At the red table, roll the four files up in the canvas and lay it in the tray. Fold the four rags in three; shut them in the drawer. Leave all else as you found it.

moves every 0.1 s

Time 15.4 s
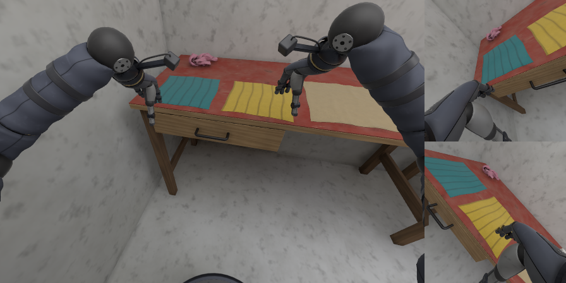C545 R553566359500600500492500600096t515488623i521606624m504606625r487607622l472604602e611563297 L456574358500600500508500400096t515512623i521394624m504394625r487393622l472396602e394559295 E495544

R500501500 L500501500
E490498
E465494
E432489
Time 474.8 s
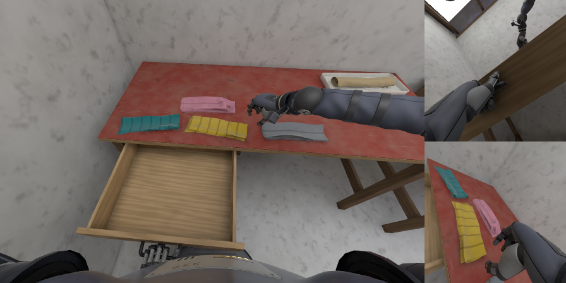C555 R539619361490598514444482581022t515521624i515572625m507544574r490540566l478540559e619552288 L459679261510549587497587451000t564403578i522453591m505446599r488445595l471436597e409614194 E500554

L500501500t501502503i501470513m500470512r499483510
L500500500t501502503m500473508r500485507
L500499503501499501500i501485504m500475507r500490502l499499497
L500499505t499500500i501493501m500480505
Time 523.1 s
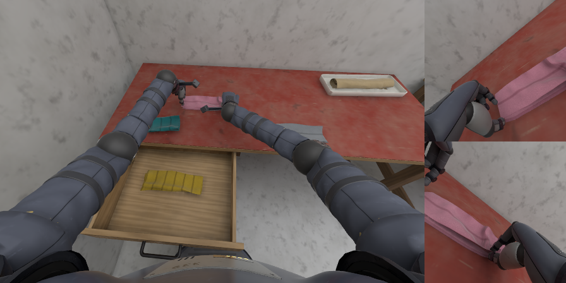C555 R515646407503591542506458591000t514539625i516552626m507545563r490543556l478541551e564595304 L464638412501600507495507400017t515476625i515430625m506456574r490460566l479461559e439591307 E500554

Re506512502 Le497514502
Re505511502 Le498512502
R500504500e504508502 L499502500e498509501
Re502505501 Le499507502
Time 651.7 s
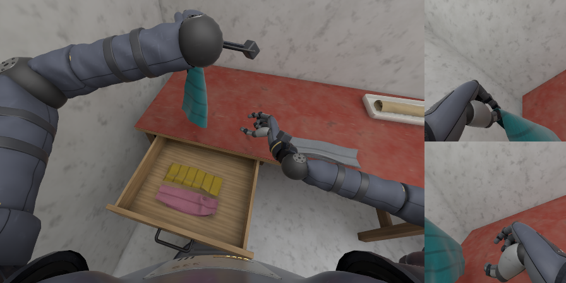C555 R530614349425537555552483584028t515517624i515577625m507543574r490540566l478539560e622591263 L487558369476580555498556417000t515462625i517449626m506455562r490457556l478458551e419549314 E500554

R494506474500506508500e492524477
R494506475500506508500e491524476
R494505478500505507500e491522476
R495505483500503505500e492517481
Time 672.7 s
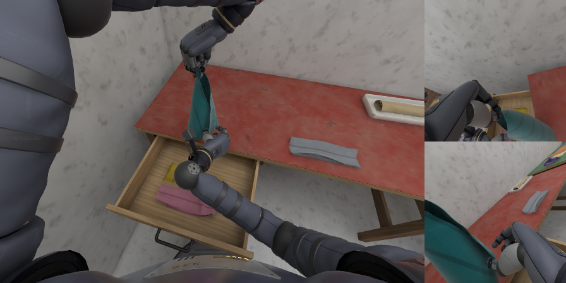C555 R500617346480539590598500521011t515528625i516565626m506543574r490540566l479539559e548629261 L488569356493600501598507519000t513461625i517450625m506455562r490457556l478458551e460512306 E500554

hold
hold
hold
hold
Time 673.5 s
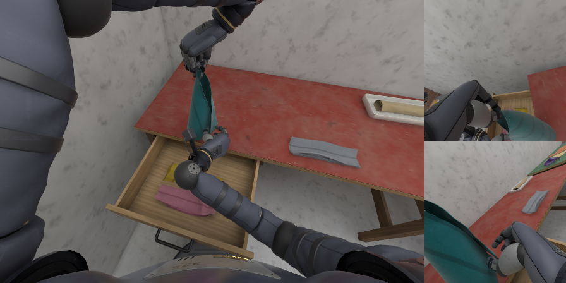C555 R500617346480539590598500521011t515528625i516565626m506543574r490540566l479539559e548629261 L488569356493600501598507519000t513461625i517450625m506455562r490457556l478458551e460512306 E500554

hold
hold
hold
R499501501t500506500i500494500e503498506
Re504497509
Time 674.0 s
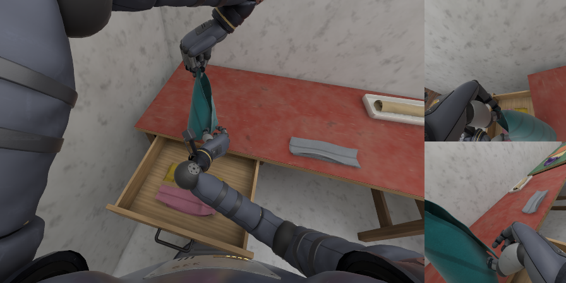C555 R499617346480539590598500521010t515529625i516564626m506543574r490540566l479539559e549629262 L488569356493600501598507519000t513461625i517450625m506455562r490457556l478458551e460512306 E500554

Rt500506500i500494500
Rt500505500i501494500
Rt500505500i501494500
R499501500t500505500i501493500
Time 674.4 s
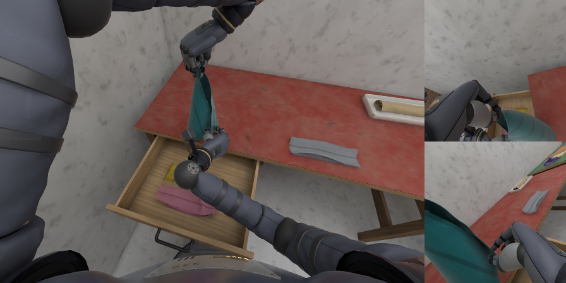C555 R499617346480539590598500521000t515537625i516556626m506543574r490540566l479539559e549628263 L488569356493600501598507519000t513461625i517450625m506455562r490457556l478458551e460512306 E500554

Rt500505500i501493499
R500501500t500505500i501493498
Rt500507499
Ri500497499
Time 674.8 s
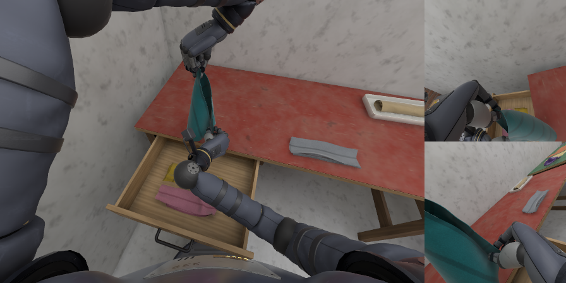C555 R499617346480539590598500521000t515539626i517553626m506543574r490540566l479539559e549628263 L488569356493600501598507519000t513461625i517450625m506455562r490457556l478458551e460512306 E500554

Rt501513495i502488495m500500499r500500499l500500499
Rt503522491i504478491m500500497r500500497l500500497
Rt504528487i506471486l501500497
Rm500500497r500500497
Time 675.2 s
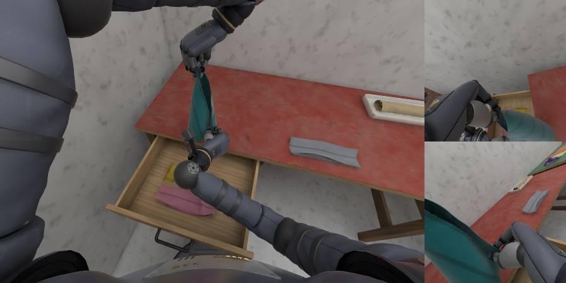C555 R499617346480539590598500521000t515540625i517552626m506543572r490540564l479539557e549628263 L488569356493600501598507519000t513461625i517450625m506455562r490457556l478458551e460512306 E500554

Rm500500497r500500497l501501498
Rm500500497l501501498
Rm500500497r500500497l500500498
Rm500500497r500500497l500500498
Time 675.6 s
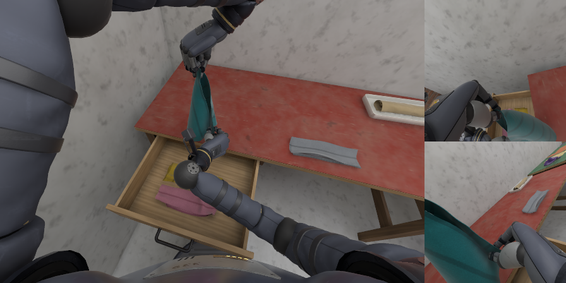C555 R499617346480539590598500521000t515540625i517552626m506543568r490540561l479540555e549628263 L488569356493600501598507519000t513461625i517450625m506455562r490457556l478458551e460512306 E500554

Rm500500497l500500498
Rm500500497r500501498l500501498
Rm500500497r500501498l500501498
Rm500501498
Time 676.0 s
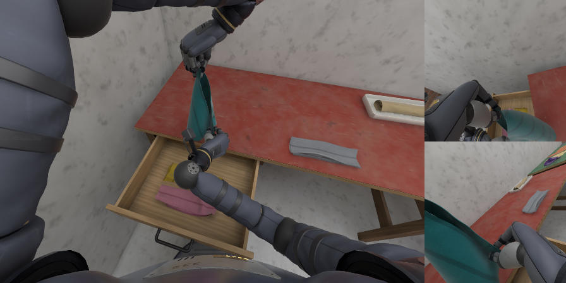C555 R499617346480539590598500521000t515540625i517552626m506543564r491541558l479541552e549628263 L488569356493600501598507519000t513461625i517450625m506455562r490457556l478458551e460512306 E500554

Rr499501499l500501499
Rm500501499
Rr499501499
Rr500502499
hold
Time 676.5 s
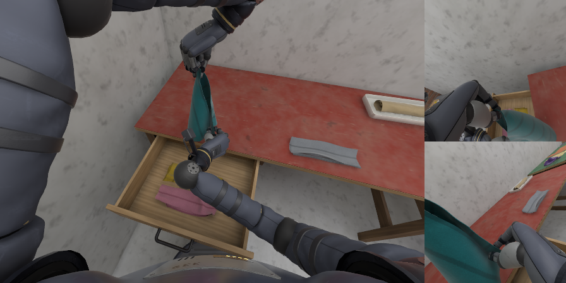C555 R499617346480539590598500521000t515540625i517552626m506545563r490542556l478542551e549628263 L488569356493600501598507519000t513461625i517450625m506455562r490457556l478458551e460512306 E500554

R500501500499499500500 L499501500500502500500
R501500500499498499500 L498502500500504500500
R502499500500498499500 L497502501501506501500e492499501
R502499500500497499500 L496502501501508501500
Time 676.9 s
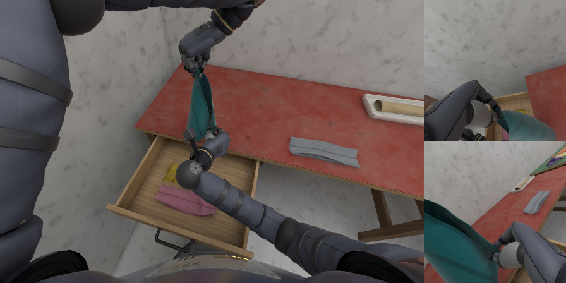C555 R500617346478540589597499524000t515540625i517552626m506545563r490543556l478542551e550629263 L487569356492600502599508512000t513461625i517450625m506455562r490457556l478458551e458512306 E500554

R502499500499496499500 L494503501501511501500e484500503
R502498499499496499500 L494503501501513501500e481502504
R502498499499496499500 L493503501501513500500e480502504
R502498500499495499500 L493503502501512501500
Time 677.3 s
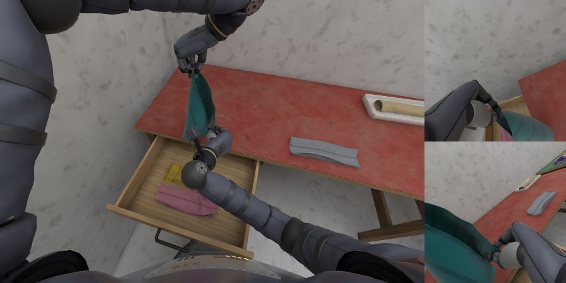C555 R500616346473542587595498530000t515540625i517552626m506545563r490543556l478542551e554629263 L484570357492600505599509493000t513461625i517450625m506455562r490457556l478458551e451512308 E500554

R502498500499495499500 L494503501501512501500
R503498500499496499500 L495503501501513501500
R503498500499496499500 L494502501501513501500
R502498500498495499500 L493503501501513501500
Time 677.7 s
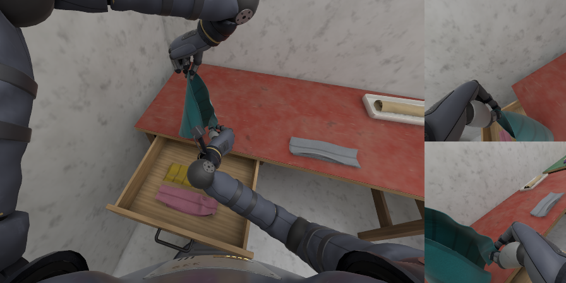C555 R501615346468544584593497537000t515540625i517552626m506545563r490543556l478542551e557629263 L482571358491599508596511474000t512461625i517450625m506455562r490457556l478458551e444510307 E500554

R502498500499495499500 L493503502501513501500
R503498500499495498500 L493503502501513501500
R503498499499495498500 L494503501502513501500
R503498499499496499500 L494503501502512501500
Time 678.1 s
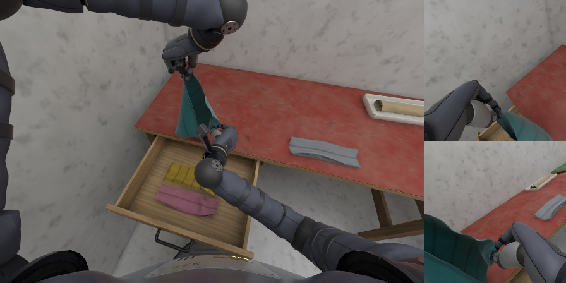C555 R502613345463546581590496544000t515540625i517552626m506545563r490543556l478542551e561628264 L479572359492599512589513456000t512461625i517450625m506455562r490457556l478458551e438508306 E500554

R502498500499496499500e509498504 L493503501501512500500
R502498500499495499500 L493503501501513500500
R502498500498495499500 L493503501501513501500
R502497500498495498500 L494503501501513501500
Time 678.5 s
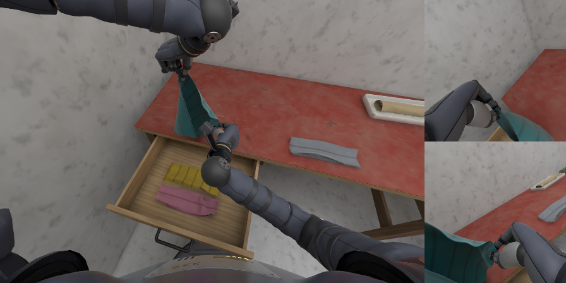C555 R503612345458549577586496550000t514540625i517552626m506545563r490543556l478542551e565627265 L476573359493599515578514440000t512460625i517450625m506455562r490457556l478458551e430507304 E500554

R503496500498495497500 L493504501501513500500
R503496500498495497500 L493504500501513500500
R503496500498495497500 L493504500501513499500
R503495500497495497500 L492505500501512499500
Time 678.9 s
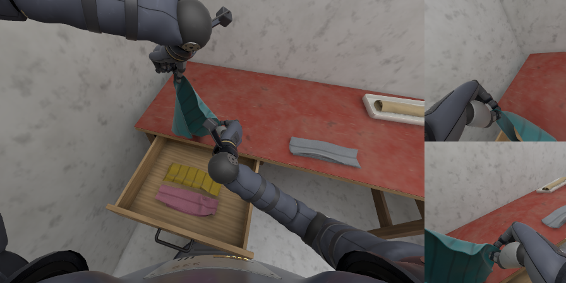C555 R504610345455553572582493557000t514540625i517552626m506545563r490543556l478542551e569626266 L473574360497598517565515426000t512460625i517450625m506455562r490457556l478458551e421507302 E500554

R503495500497494497500 L492505500501512499500
R503494500497494497500 L493505499501513499500
R503493500497494496500 L493505499501513498500
R503493500496494495500 L492505499501513498500
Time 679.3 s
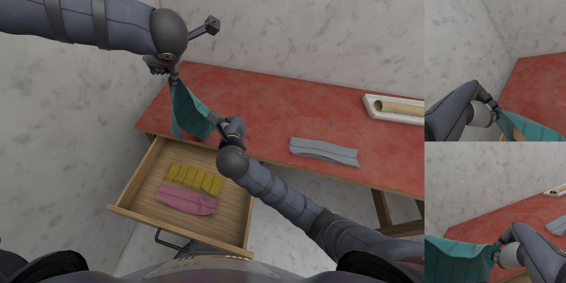C555 R505607345452559565576492565000t514541625i517552626m506545563r490543556l478542551e571624269 L470576360503598519550515415000t512460625i517450625m506455562r490457556l478458551e411509299 E500554

R503493500496494495500e507492512 L492505499501512498500
R503492500496494495500 L492506498501512497500
R503492500496494495500 L493506498501513497500
R503492500496493495500 L492505499501513498500e477507488
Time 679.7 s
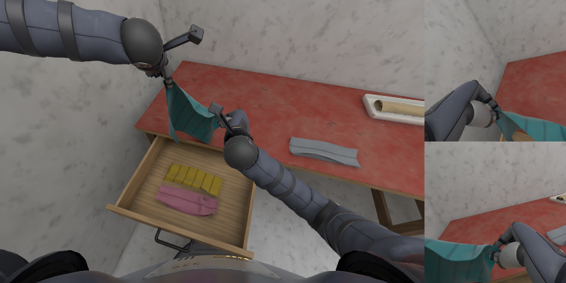C555 R506604345451567556569491572000t514541625i516552626m506545563r490543556l478542551e574621274 L467578359510598519533515407000t511460625i517451625m506455562r490457556l478458551e400513295 E500554

R503492499496493495500 L492505499501513498500e478508488
R503493499496494494500 L493506498501513498500e478510488
R502492499497494493500 L493507498501513497500e478511487
R501492498497493493500 L492507498501512497500
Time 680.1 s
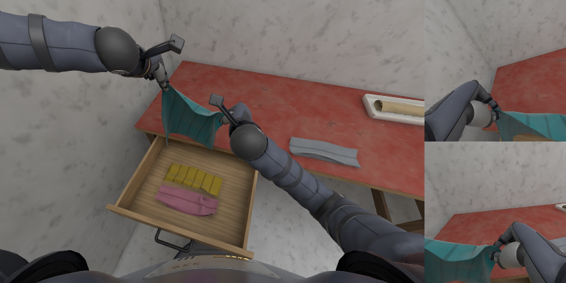C555 R508600344452574548560488579000t513541625i516552626m506545563r490543556l478542551e576618279 L464581358517597518514516402000t511460625i517451625m506455562r490457556l478458551e391517290 E500554

R501492497496493493500 L492508497500512498500
R500491497496492492500 L493509496500513498500
R499491496496492491500 L493510495500513498500
R499492495496493490500 L493510495500512498500
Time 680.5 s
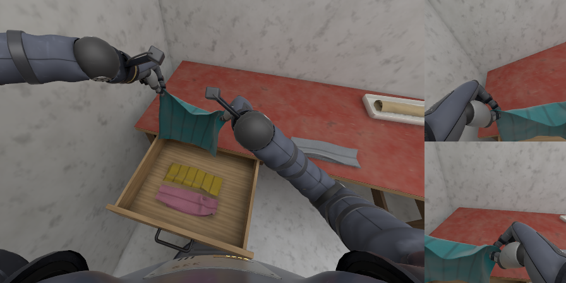C555 R508597342457582538549486586000t513541624i516552626m506545563r490543556l478542551e576614285 L461584356523596514496515401000t511460625i517451625m506455562r490457556l478458551e383523284 E500554

R498492495496493490500t505526488 L493510494500511498500
R497492494497492490500 L494510494500510498500
R497493494497493489500 L495510494500510498500
R497494494497493490500e496486516 L495510495500509498500e489515491
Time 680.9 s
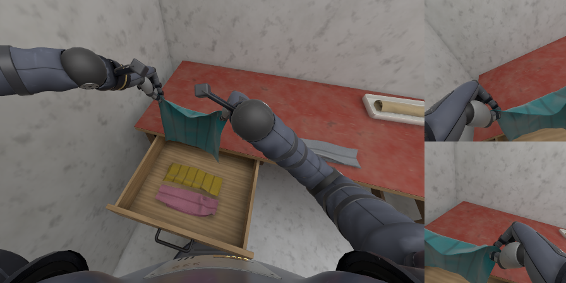C555 R507593339468590529537484591000t513541624i516552626m506545563r490543556l478542551e574608292 L459588354527596510481516403000t511460625i517451625m506455562r490457556l478458551e377527280 E500554

R497494495497494491500e498486514 L495510495500508498500i505526486e490514492
R498495496498495493500e500486512 L496508496500507499500e494508494
R498497497499496495500e508480514 L498505497500505499500
R500499498499498497500e514477514 L499503498500503499500
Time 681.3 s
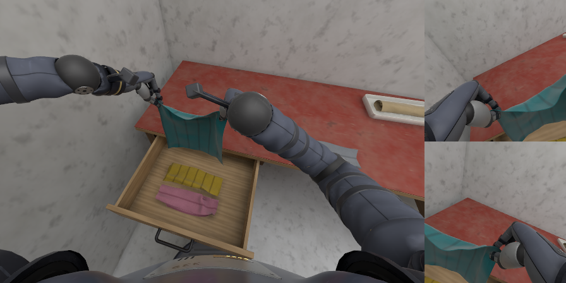C555 R506591337475593525529482594000t513541624i516552626m506545563r490543556l478542551e575601298 L458591352530595508473516405000t511460625i517451625m506455562r490457556l478458551e374532277 E500554

R501500499499499499500
L500502500
hold
hold
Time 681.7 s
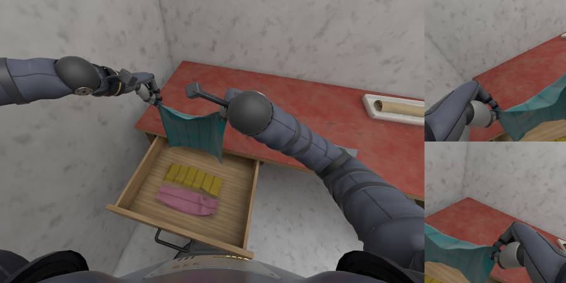C555 R506591337475594524528483594000t513541624i516552626m506545563r490543556l478542551e577598300 L457592352530595508472517405000t511460625i517451625m506455562r490457556l478458551e374532277 E500554

hold
hold
hold
hold
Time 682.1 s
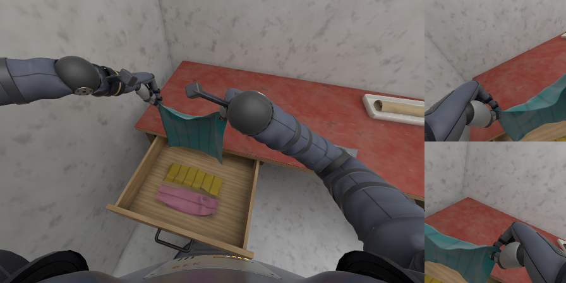C555 R506591337475594524528483594000t513541624i516552626m506545563r490543556l478542551e577598299 L457592352530595508472516405000t511460625i517451625m506455562r490457556l478458551e374532277 E500554

hold
hold
hold
hold
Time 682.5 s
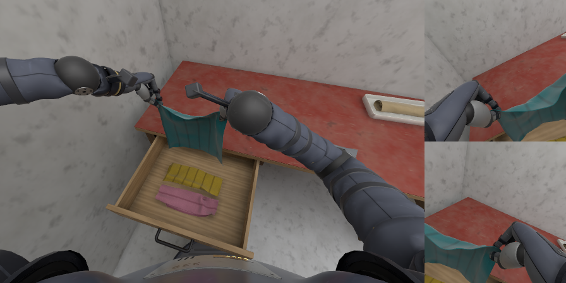C555 R506591337475594524528483594000t513541624i516552626m506545563r490543556l478542551e577598300 L457592352530595508472516405000t511460625i517451625m506455562r490457556l478458551e374532277 E500554

hold
hold
hold
hold
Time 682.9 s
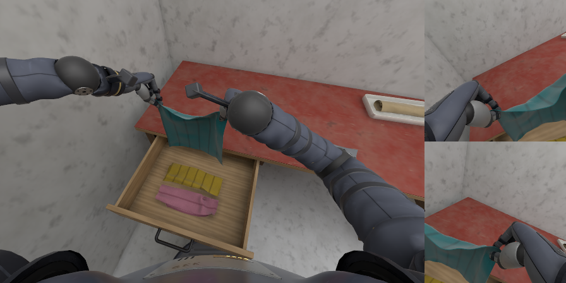C555 R506591337475594524528483594000t513541624i516552626m506545563r490543556l478542551e577598300 L457592352530595508472516405000t511460625i517451625m506455562r490457556l478458551e374532277 E500554

hold
hold
hold
hold
hold
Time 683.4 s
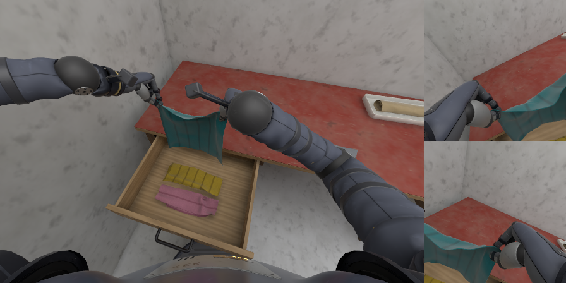C555 R506591337475594524528483594000t513541624i516552626m506545563r490543556l478542551e577598300 L457592352530595508472516405000t511460625i517451625m506455562r490457556l478458551e374532277 E500554

hold
hold
hold
hold
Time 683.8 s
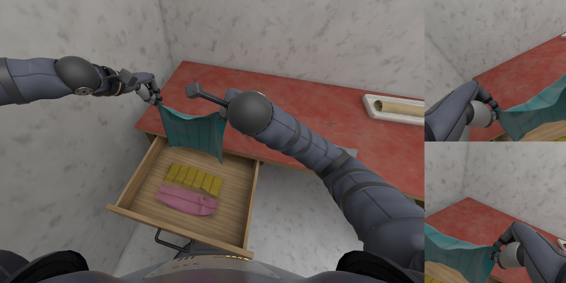C555 R506591337475594524528483594000t513541624i516552626m506545563r490543556l478542551e577598300 L457592352530595508472516405000t511460625i517451625m506455562r490457556l478458551e374532277 E500554

R500504501 L500504500
R500509501500500499500 L500508501500500501500
R500514502 L499511502
R500516503500500499500 L499514503500500501500
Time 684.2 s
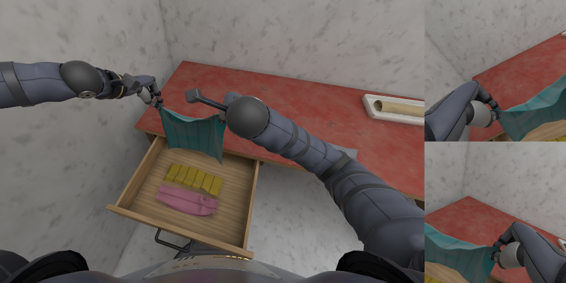C555 R506596338476594524528483594000t513541624i516552626m506545563r490543556l478542551e578599298 L457595353529595508472516405000t511460625i517451625m506455562r490457556l478458551e374533278 E500554

R500517503500501498500 L499515504500500501500
R500518503 L499515504
R500518503499500499500 L499515503501500501500
R501518503499500499500e506503496 L499515502
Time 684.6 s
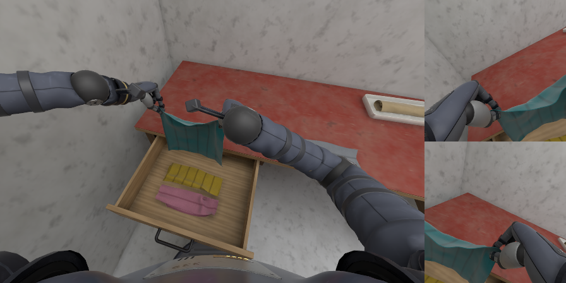C555 R506603339478595523528483594000t513541624i516552626m506545563r490543556l478542551e579602295 L457601354528596508472516405000t511460625i517451625m506455562r490457556l478458551e375536280 E500554

R500517503500500499500 L499514503501500501500
R500517503500500499500 L499515504
R500518503499500498500 L500515503500499501500
R500518503 L500515503500499502500
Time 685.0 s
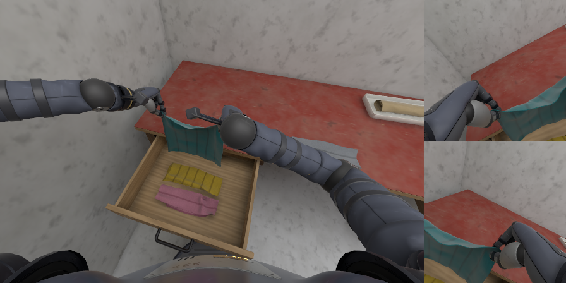C555 R506610341480595523528483594000t513541624i516552626m506545563r490543556l478542551e581603294 L456607356526596509472516405000t511460625i517451625m506455562r490457556l478458551e376539282 E500554

R500517502500500499500 L499515502e504504506
R500518501500500499500 L499516501
R500518500 L499517501
R500518500 L499517500
